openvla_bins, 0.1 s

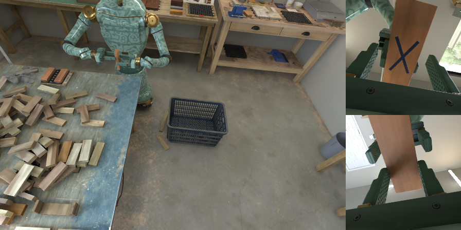R -414 -420 1327, 100 7 5, 3 -78 63, 46. L -387 -399 1349, -100 -8 -5, -3 78 -63, 77. Base. Camera 1788, 10 -62 -78

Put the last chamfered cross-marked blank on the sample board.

124 128 128 128 127 129 84 132 128 128 128 128 128 179 128 128 128
